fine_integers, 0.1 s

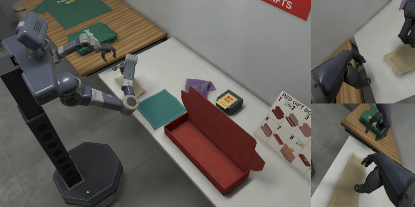R 491 19 117, 0 0 -100, 13 99 0, 68, tips 15 5 124, 24 88 125, 6 88 125, -10 41 66, -22 39 60. L 489 226 143, 8 -1 -100, -100 2 -8, 50, tips 15 -14 124, 24 -80 126, 7 -80 125, -10 -41 66, -22 -39 60. Base. Camera -84 -1287 1382, 34 58 -74, 81 -58 -7
49080,1877,11692,-2115,-31334,37,6809,1520,510,12444,2389,8827,12534,628,8812,12532,-992,4065,6562,-2161,3938,5952,48872,22638,14287,-21660,22013,-948,5015,1534,-1449,12446,2401,-7957,12551,666,-7971,12526,-1002,-4058,6576,-2163,-3885,5955,0,0,0

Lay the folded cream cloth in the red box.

49278,2798,11719,-44,-31463,-27,6856,1528,440,12441,2467,8842,12536,615,8853,12515,-994,4069,6577,-2120,3942,5873,49031,23760,14244,-21846,21783,-1057,5010,1527,-1464,12446,2386,-7927,12552,651,-7895,12534,-1014,-4076,6495,-2142,-3887,5966,3,-15,1
